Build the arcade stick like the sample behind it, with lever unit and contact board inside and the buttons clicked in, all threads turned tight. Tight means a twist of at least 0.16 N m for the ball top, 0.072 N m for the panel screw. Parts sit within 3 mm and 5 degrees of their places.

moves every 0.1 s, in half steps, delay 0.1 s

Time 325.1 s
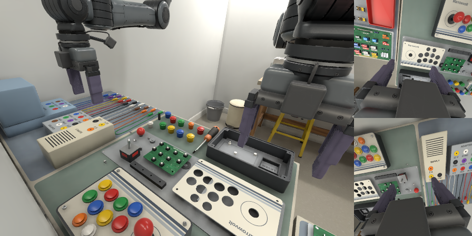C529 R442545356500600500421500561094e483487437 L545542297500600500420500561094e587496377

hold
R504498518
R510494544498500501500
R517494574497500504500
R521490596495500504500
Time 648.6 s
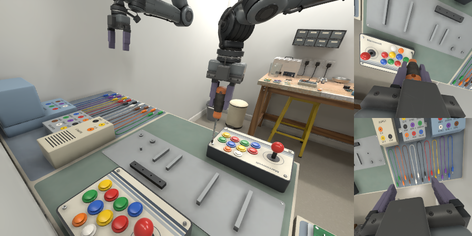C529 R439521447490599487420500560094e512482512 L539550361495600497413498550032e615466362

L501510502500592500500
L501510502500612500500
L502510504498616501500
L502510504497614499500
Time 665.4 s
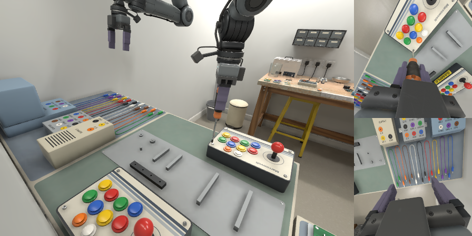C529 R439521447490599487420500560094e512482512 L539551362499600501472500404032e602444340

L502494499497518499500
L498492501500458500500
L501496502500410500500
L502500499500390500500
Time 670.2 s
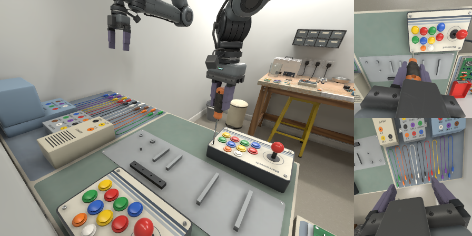C529 R439521447490599487420500560094e512482512 L539551361501600499555498417032e602447341

L503506505503616501500e490482487
L502506504502616499500
L502504504502608499500
L502500504502568499500
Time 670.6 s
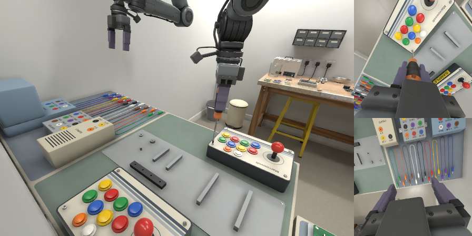C529 R439521447490599487420500560094e512483512 L539551361500600498472498404032e600444338

L502494504502516499500
L500492500502456499500
L500496500500410500500
L501500502500390500500
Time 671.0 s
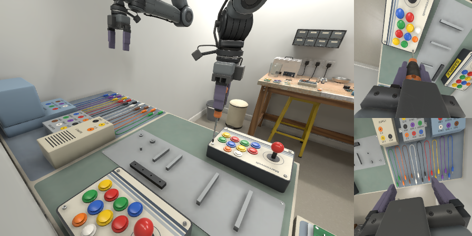C529 R439521447490599487420500560094e512483512 L540550362500600500458500409032e600443338

L501500502500386500500
L499500498499386498500e506512508
L500500500499386498500
L498500501498386501500
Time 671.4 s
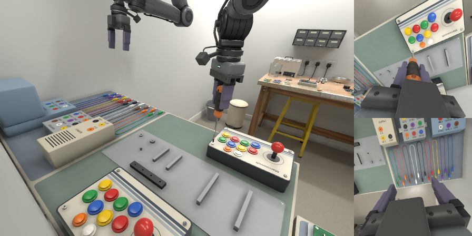C529 R439521447490599487420500560094e512482512 L540550362501600500541499409032e602446340

L501500502498386501500
L500500500500386500500
L499500498500386500500
L499500498500386500500e506510508
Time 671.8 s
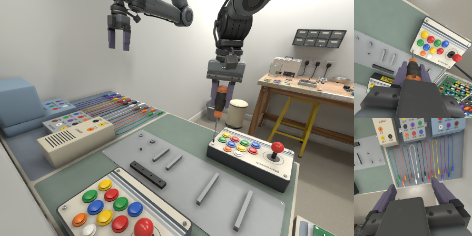C529 R439521447490599487420500560094e512482512 L540550362501600500596499472032e604449343

L498500501500386500500
L500500500500386500500
L500500500500386500500
L500500500500386500500
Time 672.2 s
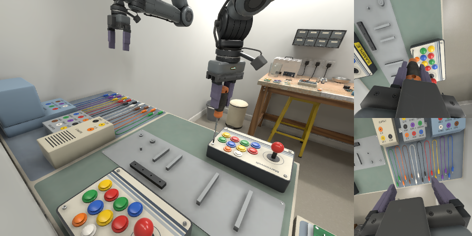C529 R439521447490599487420500560094e512482512 L539550362501600501583499556032e606452346

L500500500500386500500
L500500500499384498500
L500500500500384500500e505510511
L499500498500386500500
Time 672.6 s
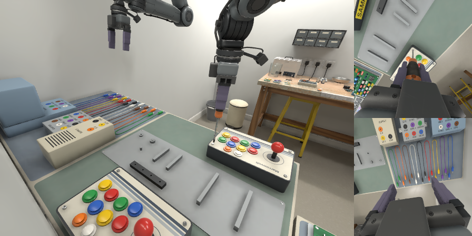C529 R439521447490599487420500560094e512482512 L540550362500600501511499599032e608456349

L501498497500386500500
L500498500500386500500
L501500502500394500500
L500500500500434500500
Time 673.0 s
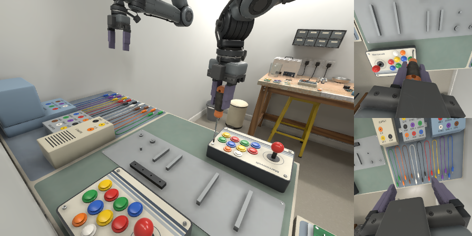C529 R439521447490599487420500560094e512482512 L540550362500600501431499572032e610458352

L500500500500476500500
hold
hold
hold
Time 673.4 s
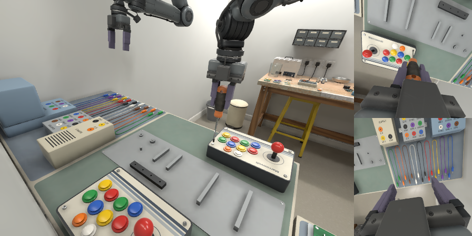C529 R439521447490599487420500560094e512482512 L540550362500600500413499549032e611460353

hold
L499506498500502500500
L497512499500512500500
L498508501498548501500
L501502502498588501500
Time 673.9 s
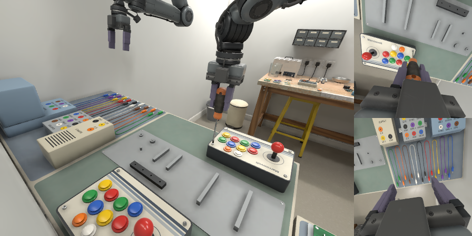C529 R439521447490599487420500560094e512482512 L539551362499600500417499556032e610460353

L503502501501608502500e495480480
L502502499500614500500
L500500500500614500500
L500500500499614498500
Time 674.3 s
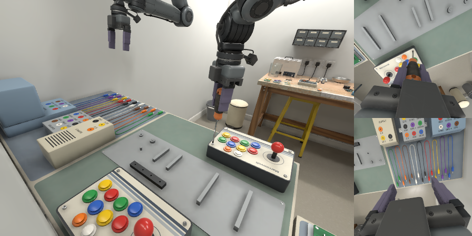C529 R439521447490599487420500560094e512483512 L539552362498600501484499599032e610456350

L501500502499614498500
L501500502499614498500
L503500501501614497500
L502500499501614497500e483482482
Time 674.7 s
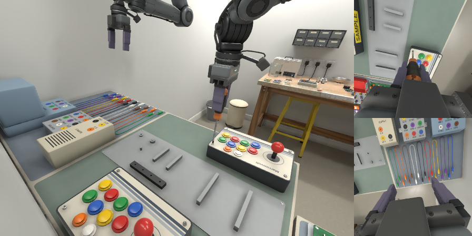C529 R439521447490599487420500560094e512483512 L539552362500600501565499576032e607454347

L503500501501614497500
L503500501499614498500
L503500501499614498500
L504500498501614497500
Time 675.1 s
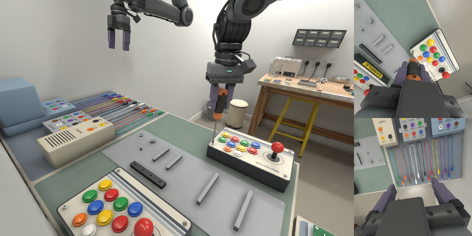C529 R439521447490599487420500560094e512482512 L539552362501600500600499499032e604451344

L502500499501614497500
L502500499501616497500
L502500499499614498500e484484485
L504500498499614498500
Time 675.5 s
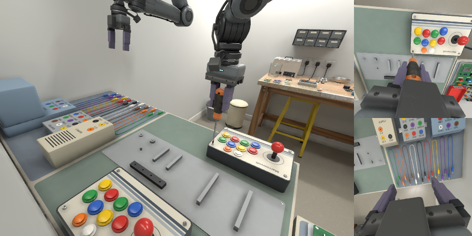C529 R439521447490599487420500560094e512482512 L539552362502600500564499423032e601448341

L502500499499614498500
L502500499499614498500
L502500499499614498500
L501498497501608497500e487480486
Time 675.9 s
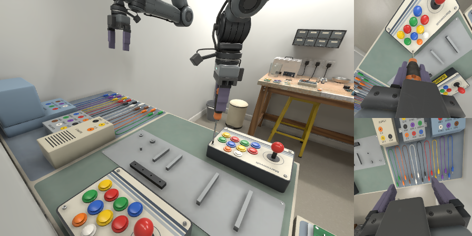C529 R439521447490599487420500560094e512482512 L540552362501600498482499402032e599444339

L501494497501566497500
L500488500499516498500
L499490503500456500500
L498496501500408500500
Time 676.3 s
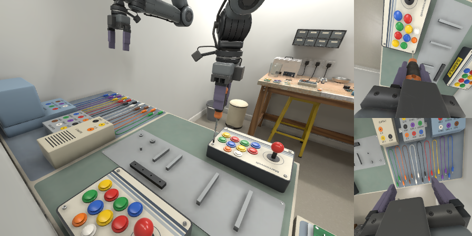C529 R439521447490599487420500560094e512482512 L540550362501600498450499413032e597441337

L500500500500388500500
L500500500498388501500e511512508
L500500500498386501500
L500500500500386500500
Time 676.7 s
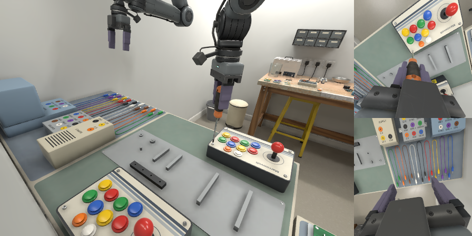C529 R439521447490599487420500560094e512482512 L540550362502600499531499405032e600444339

L500500500500386500500
L500500500498386501500
L500500500498386501500
L500500500500386500500e509510509
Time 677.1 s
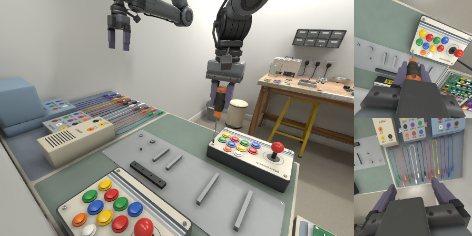C529 R439521447490599487420500560094e512482512 L540550362501600500592499462032e602448342

L500500500500386500500
L497498499500386500500
L500500500500386500500
L500500500500386500500
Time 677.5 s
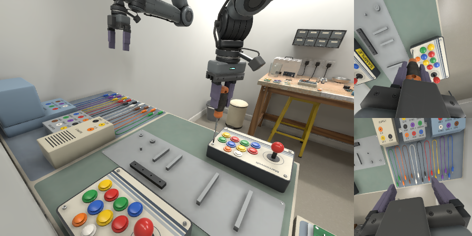C529 R439521447490599487420500560094e512482512 L539550362501600501589499546032e605451344

L500500500500386500500
L500500500500384500500e509510509
L500500500500384500500
L499498498500386500500
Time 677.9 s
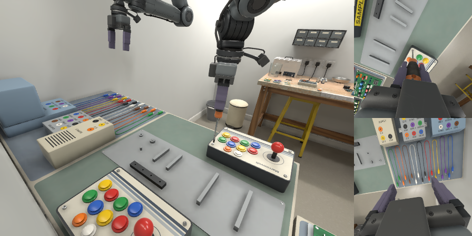C529 R439521447490599487420500560094e512482512 L540550362499600501521499598032e608453347

L500498500500386500500
L500500500500386500500
L500500500500386500500
L500500500500394500500
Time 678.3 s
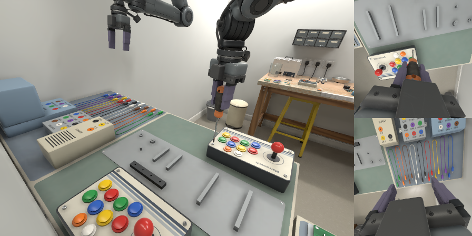C529 R439521447490599487420500560094e512483512 L540550362499600500439499579032e610457350

L500500500500434500500
L500500500500476500500
hold
hold
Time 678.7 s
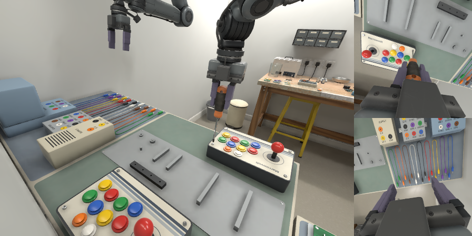C529 R439521447490599487420500560094e512483512 L540550362499600500413499549032e611459353

L499506498500502500500
L498510496500512500500
L500508500498550501500e496490491
L501502502498588501500e497482484
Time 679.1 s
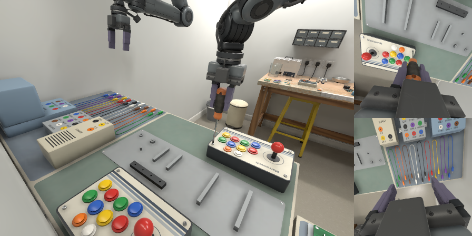C529 R439521447490599487420500560094e512483512 L539551361498600500417499556032e611459353

L503500501498608501500
L500500500500608500500
L500500500499582498500
L500500500499554498500
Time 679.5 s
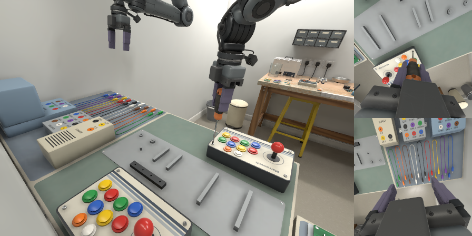C529 R439521447490599487420500560094e512482512 L539552362498600501479498598032e610455350

L500500500499540498500
L502500499499536498500
L502500499499538498500
L502500499500544500500
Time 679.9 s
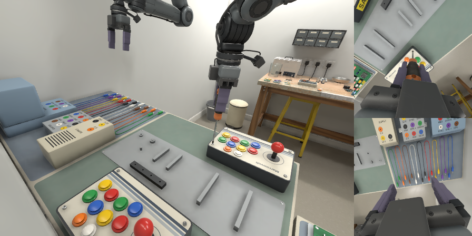C529 R439521447490599487420500560094e512482512 L539552362498600501511499599032e609455348

L502500499500570500500
L501500502499598498500e485484483
L501500502499610498500
L500500500499614498500
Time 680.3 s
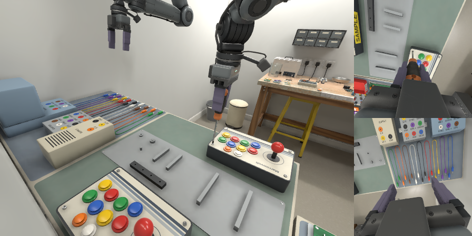C529 R439521447490599487420500560094e512482512 L539552362499600502565499576032e607452346

L502500499499614498500
L503500501499614498500
L502500499502614499500
L502500499501614497500
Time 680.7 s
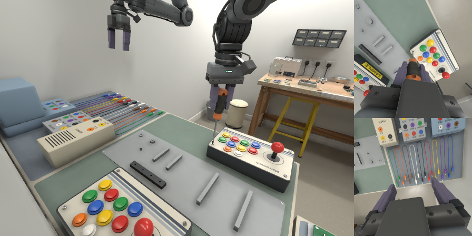C529 R439521447490599487420500560094e512482512 L539552362501600502600499499032e603450343

L503500501499614498500e482484484
L503500501500614500500
L502500499501614497500
L502500499501614497500
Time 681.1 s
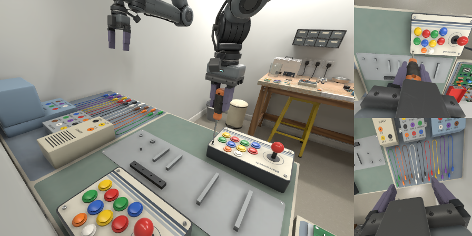C529 R439521447490599487420500560094e512482512 L540552362502600500564499423032e600447340

L502500499499616498500
L502500499499614498500
L502500499501614497500e484480485
L502498499501606497500
